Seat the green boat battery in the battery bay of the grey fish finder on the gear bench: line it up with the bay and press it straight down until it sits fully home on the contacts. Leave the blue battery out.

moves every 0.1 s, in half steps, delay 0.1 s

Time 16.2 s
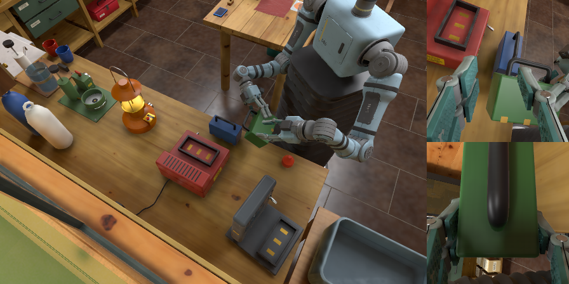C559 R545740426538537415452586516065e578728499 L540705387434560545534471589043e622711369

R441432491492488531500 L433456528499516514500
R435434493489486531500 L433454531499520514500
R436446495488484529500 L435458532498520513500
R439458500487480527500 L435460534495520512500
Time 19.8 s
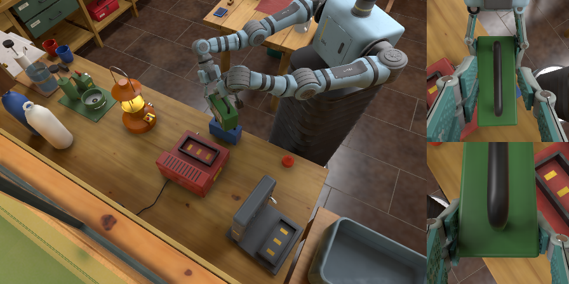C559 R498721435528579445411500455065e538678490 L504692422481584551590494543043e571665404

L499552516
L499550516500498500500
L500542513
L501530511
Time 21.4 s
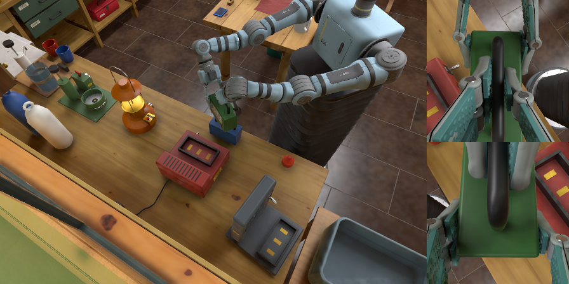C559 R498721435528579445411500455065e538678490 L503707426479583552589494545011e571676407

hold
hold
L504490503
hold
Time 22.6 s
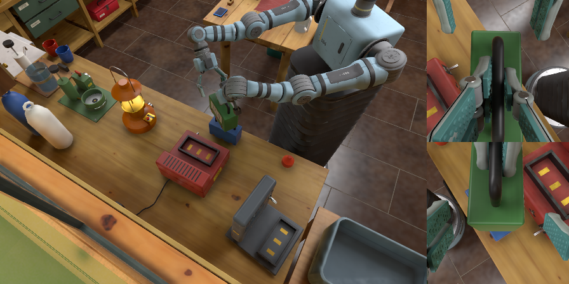C559 R494710443528579445411500455096e535672494 L503707426480584551589494544011e571676408

R497476515
R499488507
hold
hold
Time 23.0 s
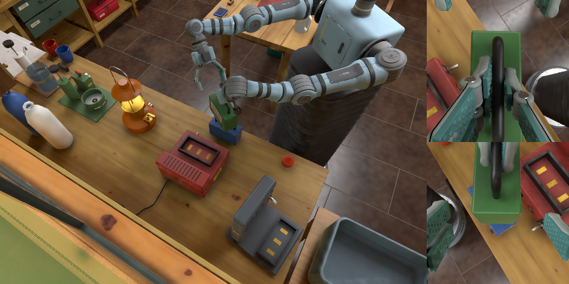C559 R493706446528579445411501455096e534665496 L503707426480584551589494544011e571676408

hold
hold
L501496468501488502500
L497500434501476502500
R504496500 L501504407504468503500
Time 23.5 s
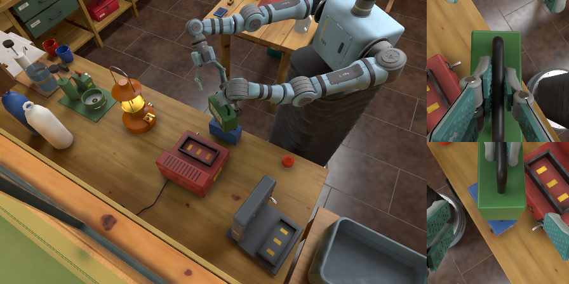C559 R492706446528579445411501455096e534665496 L502707422476583550586494550011e572677407

L506508400504466503500
L516514397501464502500
L523518402501462502500
R504498503 L536520409501462502500
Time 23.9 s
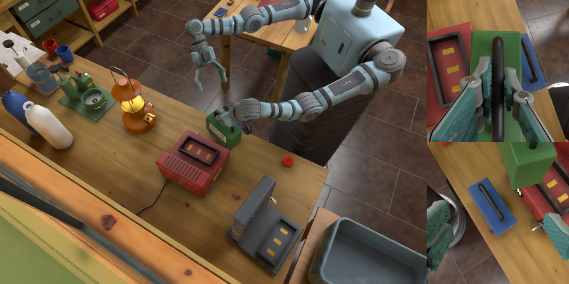C559 R493706445528579445411501455096e534665496 L504711400462581544571495571011e577685396

L546520415501462502500
L560520421501462502500
L573520428503464501500
L585520439502464499500
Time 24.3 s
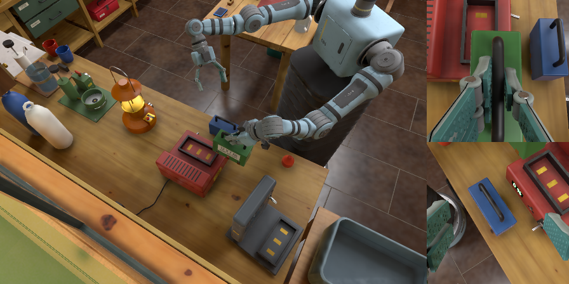C559 R493706446528579445411501455096e534665496 L514716382449580532547495588011e588700387

L593518449501464497500
L600516459501466497500
L605512467502466495500
L611510475501464493500
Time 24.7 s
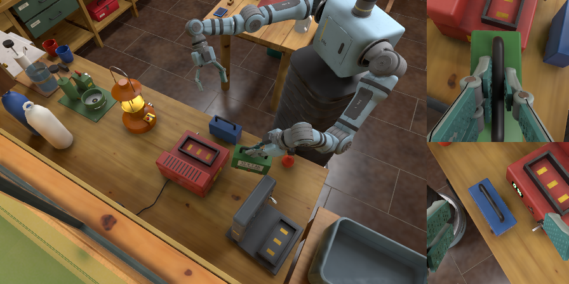C559 R493706445528579445411501455096e534665496 L534721371442580517521494598011e608712378

L607508480500466491500
L601506481500466491500
L595504479502464490500
L586504475501464493500
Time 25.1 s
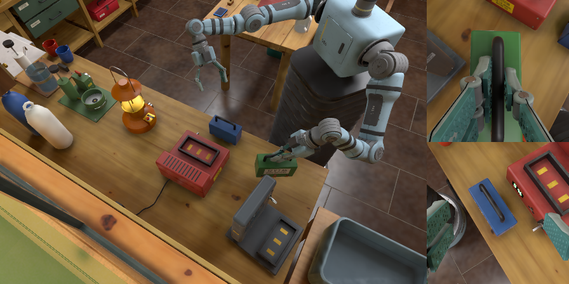C559 R493706445528579445411501455096e534665496 L556723366444583502493493600011e633713367

L578506468499462494500
L567506460500464491500
L560504450499462489500
L551502442496462493500
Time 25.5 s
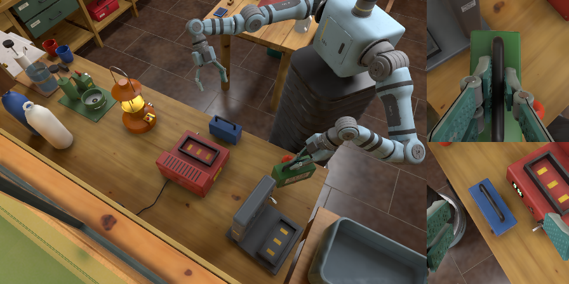C559 R493706445528579445411501455096e534665496 L572725358449585487466493594011e655699357

L543500432495462494500
L534500419496464493500
L524496404496464493500
L504492396495468498500
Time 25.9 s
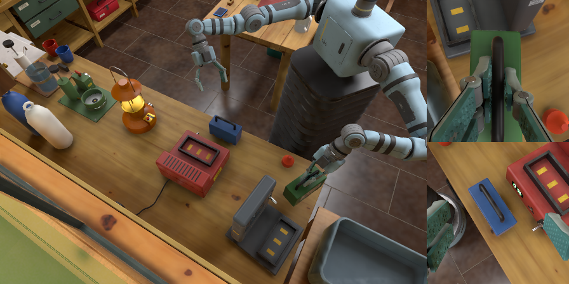C559 R493706446528579445411501455096e534665496 L580727342458587472441497581011e663681351

L484490393496472505500
L466492401496478509500
L450494409497484508500
L435496415497486506500
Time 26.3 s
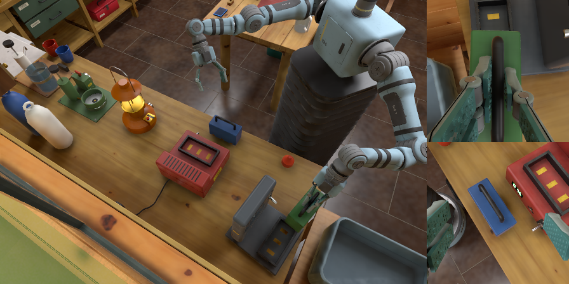C559 R493706445528579445411500455096e534665496 L575727318462585464427496568011e656691353

L427496426497488506500
L427500439497492504500
L435504453499494503500
L450516470
